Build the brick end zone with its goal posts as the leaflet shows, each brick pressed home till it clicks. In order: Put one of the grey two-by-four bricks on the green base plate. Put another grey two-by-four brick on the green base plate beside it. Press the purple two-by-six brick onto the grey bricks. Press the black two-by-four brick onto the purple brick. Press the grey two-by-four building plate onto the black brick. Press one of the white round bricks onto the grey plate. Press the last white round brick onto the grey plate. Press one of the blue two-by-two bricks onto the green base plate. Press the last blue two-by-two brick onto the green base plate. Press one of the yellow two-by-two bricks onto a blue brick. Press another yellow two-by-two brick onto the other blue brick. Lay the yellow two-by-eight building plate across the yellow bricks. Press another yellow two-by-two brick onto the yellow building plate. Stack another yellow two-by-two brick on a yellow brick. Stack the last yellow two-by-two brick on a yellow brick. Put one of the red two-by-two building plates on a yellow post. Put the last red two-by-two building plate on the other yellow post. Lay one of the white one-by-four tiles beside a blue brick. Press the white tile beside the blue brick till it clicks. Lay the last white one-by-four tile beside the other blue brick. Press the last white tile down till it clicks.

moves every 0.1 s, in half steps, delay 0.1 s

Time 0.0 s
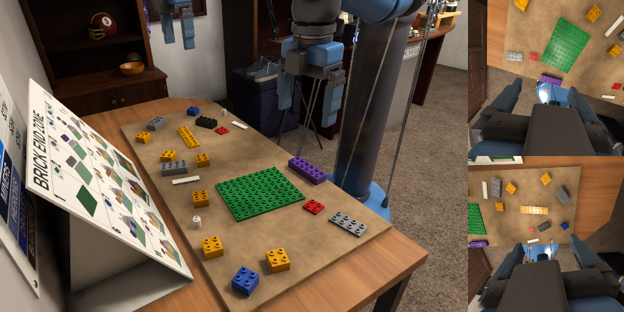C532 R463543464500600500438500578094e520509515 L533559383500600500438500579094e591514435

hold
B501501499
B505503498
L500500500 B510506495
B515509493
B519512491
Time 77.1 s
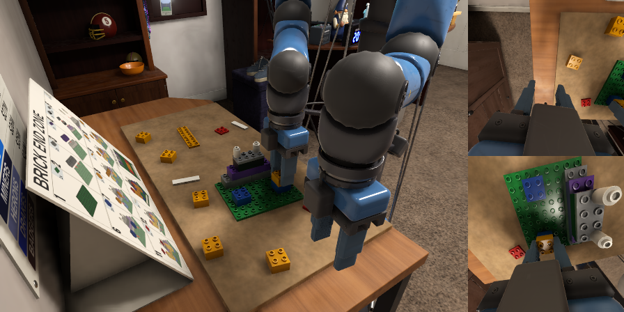C532 R524598385499600499461500592030e538530463 L532584324500600500465500594044e577538388

R502502504501500498513
R503500502
hold
R502498501
hold
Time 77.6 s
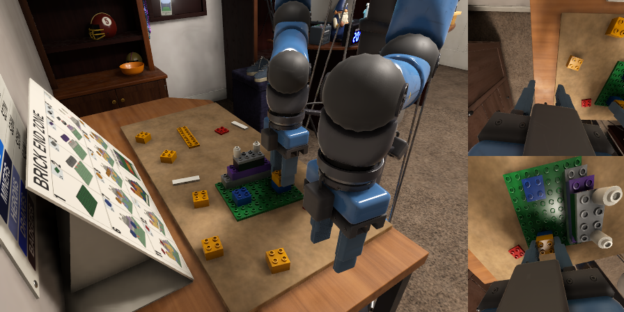C532 R524598385500600500461500592040e538531463 L532584323500600500465500594044e577538388

R500498500
R500496500 L497500500
R500478500 L486498510
R499456502500498500500 L470498523500504500500
R497438505500490500500 L453510536500508500500
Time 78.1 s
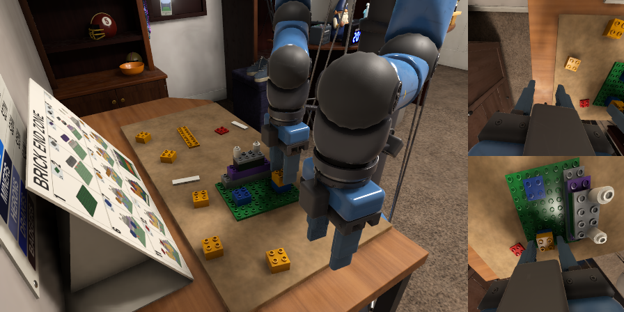C532 R524594385500600500461500592043e538531463 L530584325500600500465500594044e577538388

R490430510500482500500 L444524542500510500500
R480436522500474500500 L445534540500512500500
R466450535500468500500 L454540534500510500500
R457466544500464500500 L470540523499508502500
R453480550503464500500 L486534510
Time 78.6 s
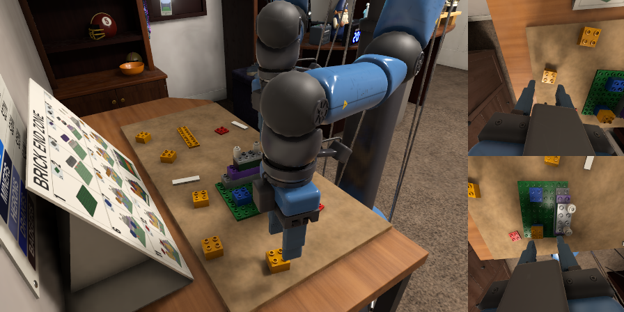C532 R518578391500600499441501581043e537533467 L516592335501600500474500597044e572537392

R453490553503466500500 L495522504500502500500
R451498553500466500500 L499510502
R451504553500466500500
R449506555502466501500
R451508553502466501500
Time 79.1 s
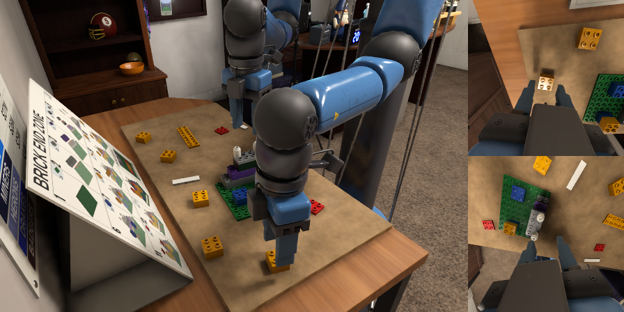C532 R506576404501600500420501560043e533538477 L515596335500600500476500597044e571537392

R451512553500466500500
R451512553500466500500
R451514553500466500500
R452516552500464500500
R452516552500464503500
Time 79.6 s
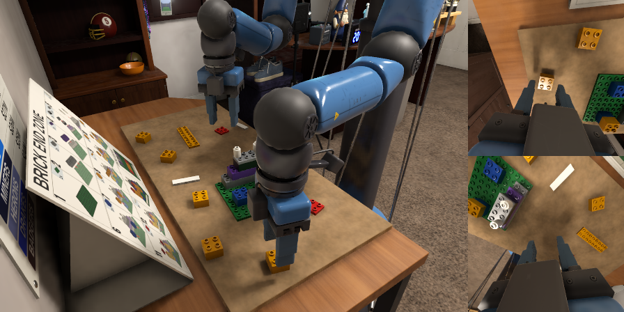C532 R492579419501600500405501531043e530541486 L515596335500600500476500597044e571537393

R452518552500466503500
R452518552500466500500
R452518552500466500500
R452522552502466501500
R455524551502464501500
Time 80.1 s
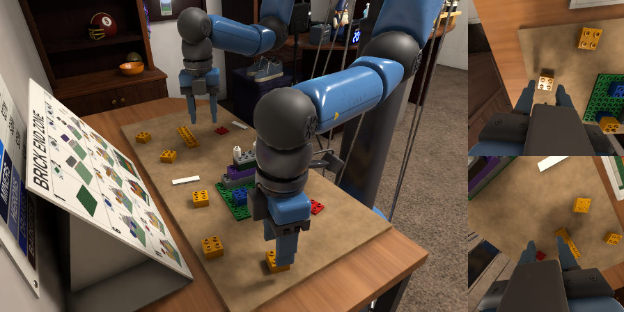C532 R477585434500600500400500495043e528543493 L515596335500600500476500597044e571537393

R456524550500466500500
R458526546500468500500
R461526541500470500500
R470526533499476502500
R478524524500482503500
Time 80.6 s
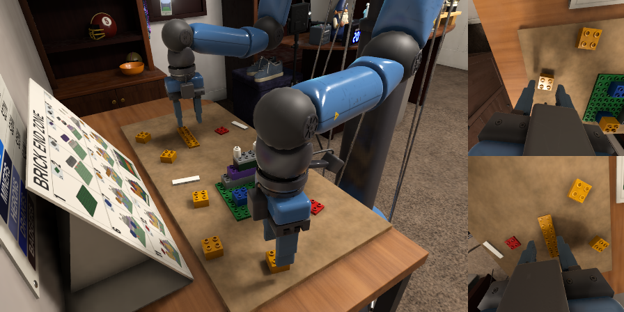C532 R467592446501600500406501467043e526544498 L515596335500600500476500597044e571537393

R488520514502490501500
R494514505
hold
hold
hold
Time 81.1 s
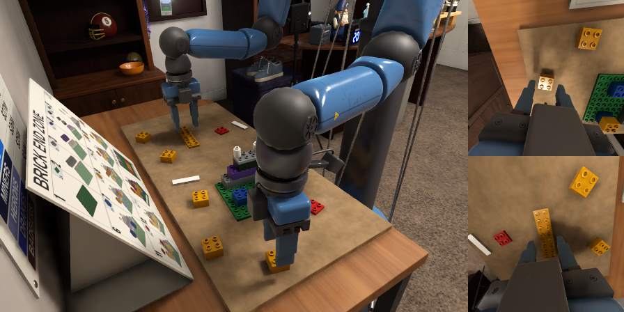C532 R463596449500600500409500459043e525544499 L515596335500600500476500597044e571537393

L500514500
L503528500
L503530500
L500524500
L498516499
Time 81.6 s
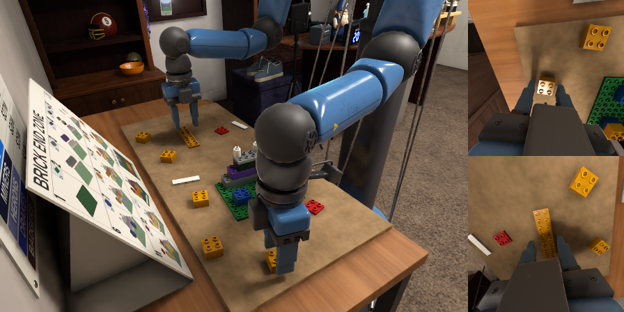C532 R463596449500600500409500459043e526544499 L516602335500600500476500597044e571537392

L500510500
hold
hold
L502500501500500500460
L500500500500500500460
L500500500500500500460
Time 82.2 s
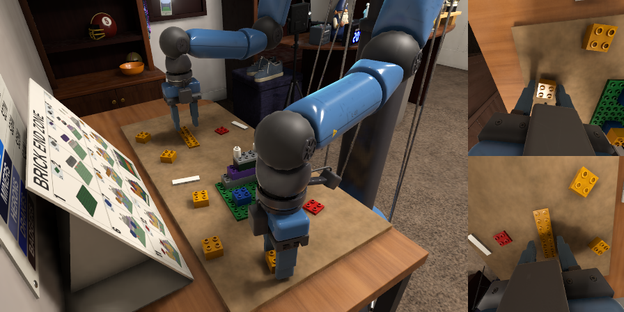C532 R463596449500600500409500459043e526544499 L516604335500600500476500597044e571537392

hold
L500500500500500500466
hold
hold
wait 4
L498480510
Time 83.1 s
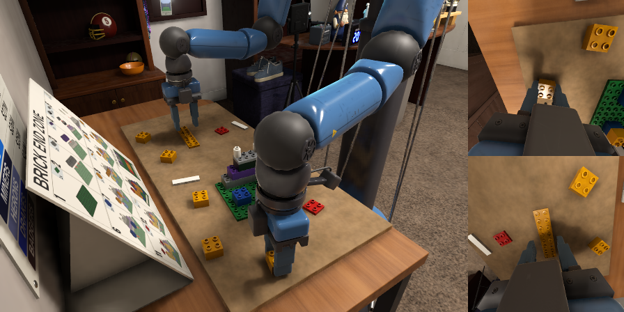C532 R463596449500600500409500459043e526544499 L515604335500600500476500597031e571537392

L491462523500496500500
L484456545500494500500
L476456566500492500500
L470462581500490500500
L468468588502490501500
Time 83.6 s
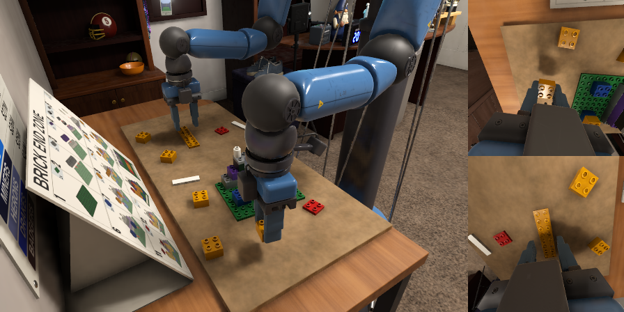C532 R463596449500600500409500459043e526544499 L512595345500600499472501596031e572539398

L466474591502490501500
L466480591501490498500
L470492581501492498500
L475504568502492501500
L485516543
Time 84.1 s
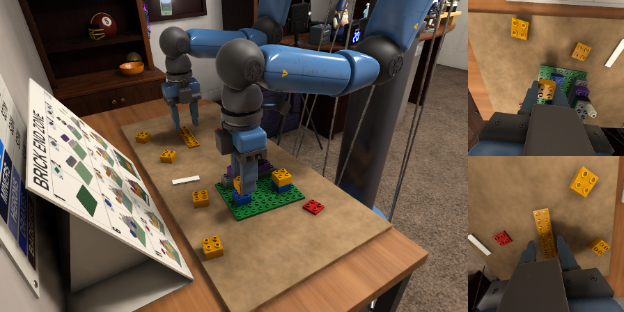C532 R463596449500600500409500459043e525544499 L503589369501600499463501593031e572542407

L492522519
L497520505
L499516502
L500510500
L500506500
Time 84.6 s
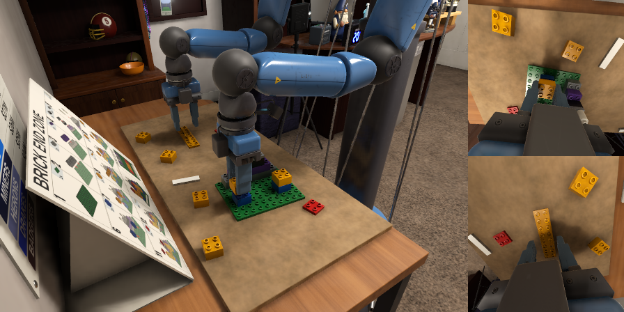C532 R463596449500600500409500459043e526544499 L500594375500600500461500592031e572542409

hold
hold
hold
L503506502
L507514505
L507512505
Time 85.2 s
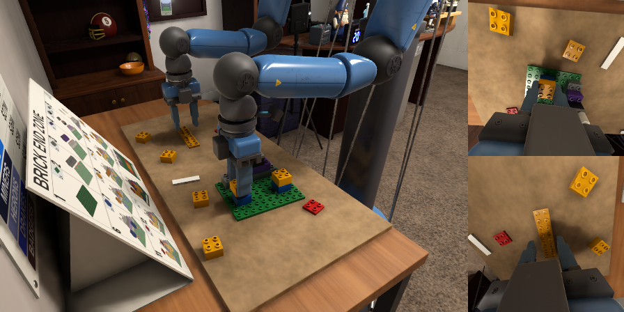C532 R463596449500600500409500459043e526544499 L501596375500600500461500592031e572542409

hold
L503504502
L503504502
L503516502
L503526502
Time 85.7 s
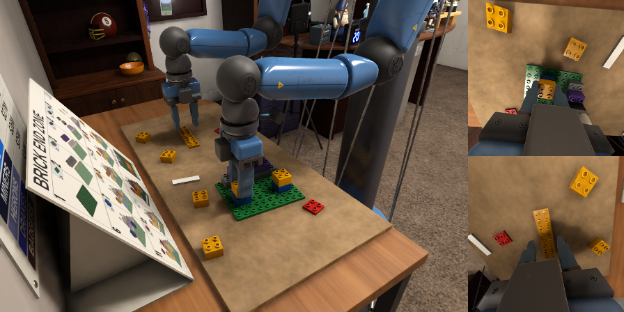C532 R463596449500600500409500459043e526544499 L501597375499600500461500592031e574543410

L503524502
hold
hold
hold
R497518498 L503512502
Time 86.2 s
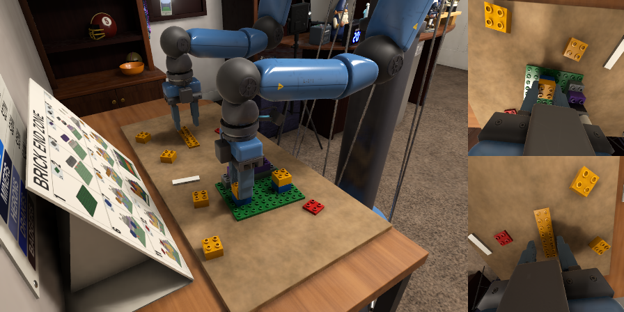C532 R464596450500600500409500459043e526544499 L501598375500600500461500592031e573543410

R497536498500498500500 L503502502
R498536499 L503498502
R500526500
R502516501
R502510501
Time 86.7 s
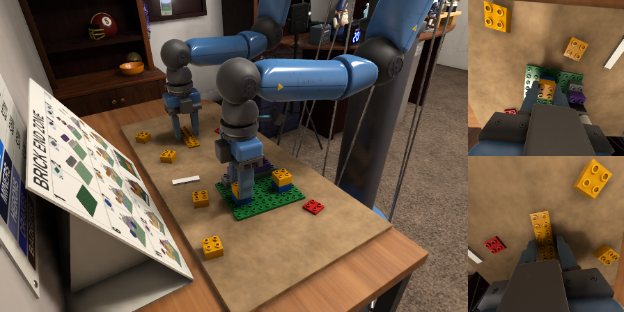C532 R463604449500600500409500458043e526544499 L502598375500600500461500592031e574543410

R502506501
hold
hold
R500498500500500500460 L500498500500500500513
R500498500500500500460 L500498500
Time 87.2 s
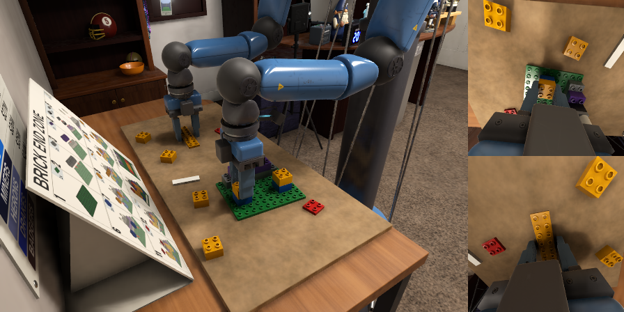C532 R463605449500600500409500458043e526544499 L502597375500600500461500592031e574543410

R500500500500500500460
hold
hold
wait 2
R500498500500500500466
hold
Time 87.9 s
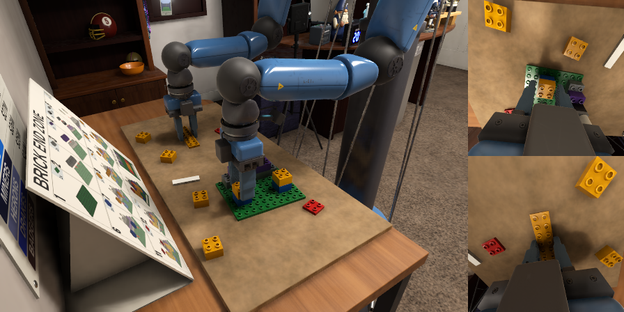C532 R463605449500600500409500458031e526544499 L502597375500600500461500592044e574543410

hold
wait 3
R504484498500506500500 L500480500
R509466491500512500500 L502460494
R515456479500520500500 L509452470
R523452467500528500500 L516456443
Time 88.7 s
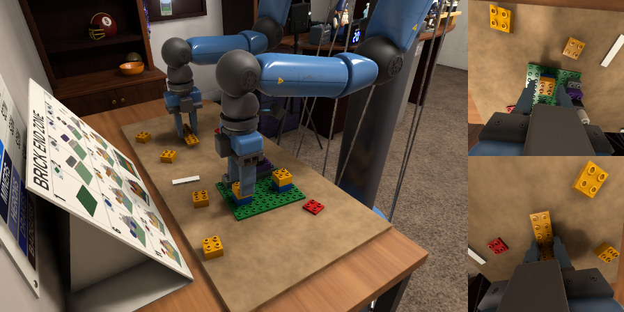C532 R464603449500600500408500461031e526544499 L502594375500600500461500592044e573543410

R530454457500532500500 L519466423500502500500
R534460451500532500500 L522478413
R535464446500534500500 L524486407500502500500
R538468446501534498500 L524488407500502500500
R539470444500534497500 L522490408498502499500
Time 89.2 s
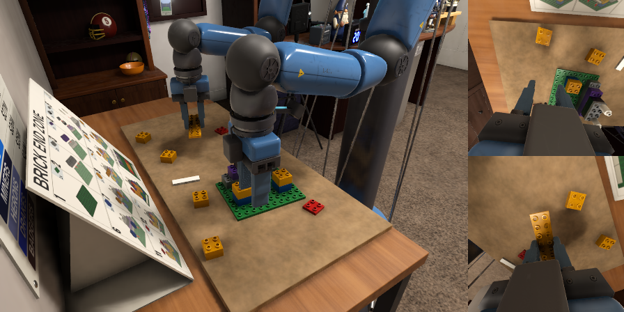C532 R472590437499600500400499491031e526543494 L507585354500600500462500593044e571540401

R539472444498534499500 L522492408498502499500
R539474444500534500500 L523492414
R540476443500534500500 L520494422500502500500
R540478443500534500500 L516498435
R540480443498534499500 L513502450
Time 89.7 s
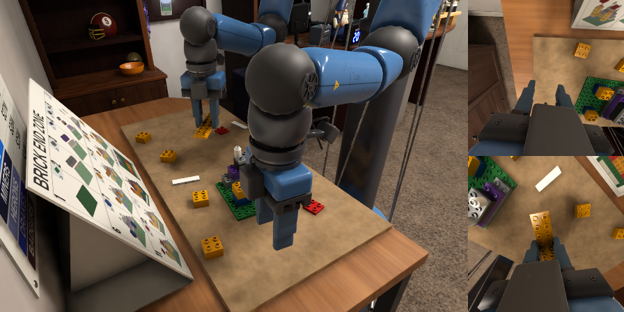C532 R483582421500600500403500524031e527541486 L513583330500600501464499593044e568534388

R540480443498534499500 L509504470
R540480443500534500500 L505506486
R540482443500534500500 L501504496
R541486441498534499500
R541490441498534499500
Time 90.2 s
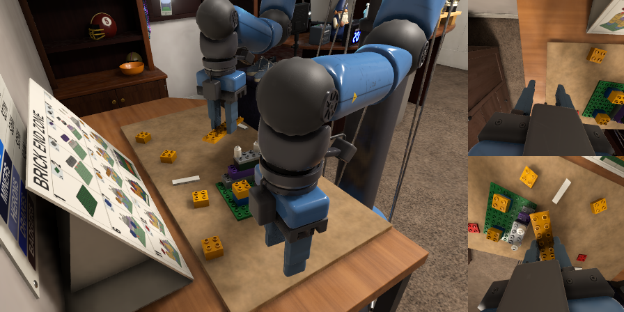C532 R493577407500600501414500551031e528536475 L515584322500600501464500593044e567531383

R541492441500534500500
R541498441500534500500
R541506441499534502500
R539518444499534502500
R535528449498534499500
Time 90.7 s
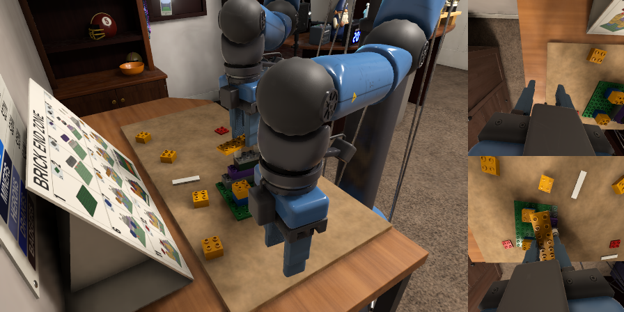C532 R505576389500600501438499578031e530529464 L515584322500600500464500593044e567531383

R525538464498530499500
R515544479498526499500
R509540491498518499500
R504530498499508502500
R500522500
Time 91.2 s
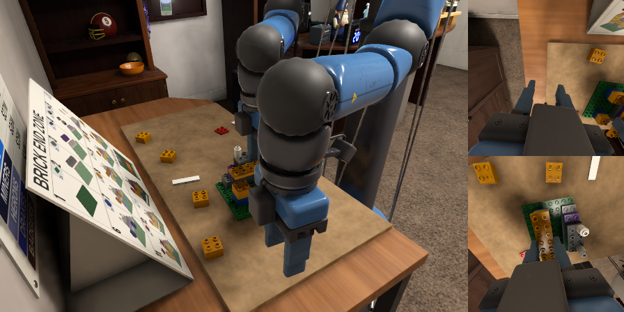C532 R512587380501600500460500592031e532524457 L515584322500600500464500593044e567531383

R500516500500500500500
R500510500
hold
R500502500
hold
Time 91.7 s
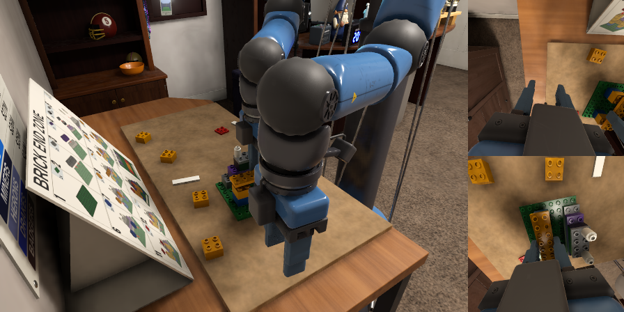C532 R512591380500600500461500592031e532524457 L515584322500600500464500593044e567531383

hold
R503508502
R507514505
R506512502
R504504501
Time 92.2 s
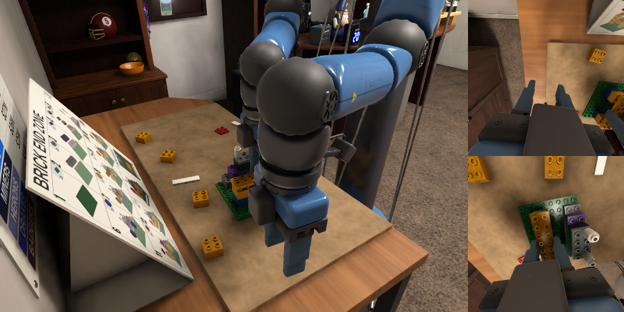C532 R512593380500600500461500592031e532524457 L515584322500600500464500593044e567531383

R503504502
R503506502
R502520501
R502534501
R502534501
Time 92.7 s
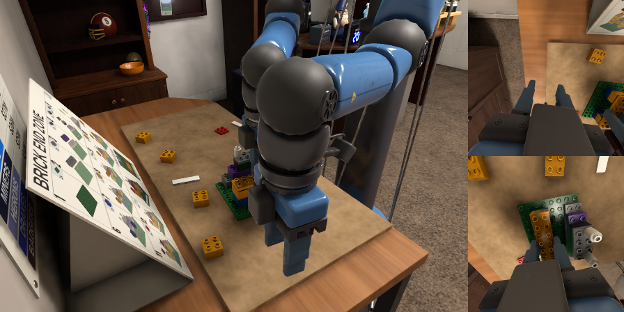C532 R513594380500600500461500592031e532524457 L515584323500600500464500593044e567531383

hold
hold
hold
R500516503
R502502501501500498513
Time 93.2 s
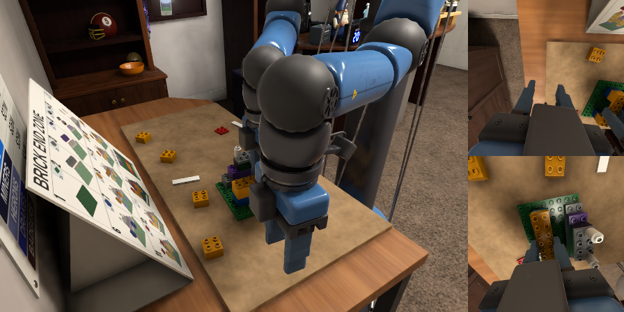C532 R513594380499600500461500592031e532523456 L515584323500600500464500593044e567531383

R502498501
hold
hold
hold
hold
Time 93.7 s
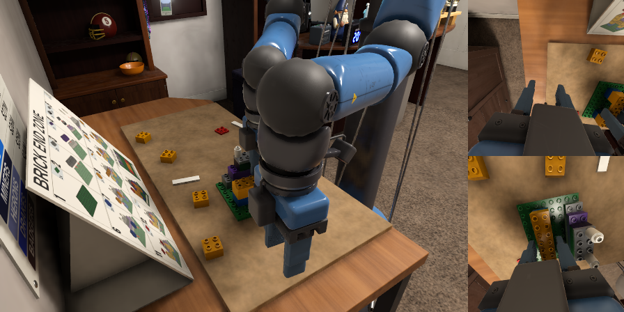C532 R513594380500600500461500592041e532525457 L515584322500600500464500593044e567531383

R500496500 L499500502
R500480500 L485498511500502500500
R498458503500502500500 L468496524
R488438511500510500500 L450500541
R473430521500516500500 L436510550500502500500
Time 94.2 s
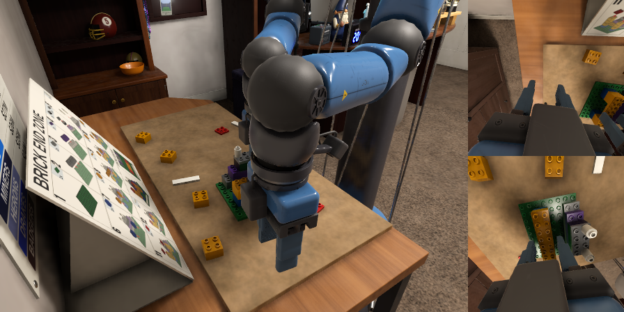C532 R513589380500600500461500592044e532525458 L512584325500600500465500594044e565531384

R450446536500520500500 L427520556500504500500
R430470548500522500500 L427524556
R421494554500524500500 L433530551500502500500
R421510554500524500500 L443536543500504500500
R421520554501524498500 L463534528
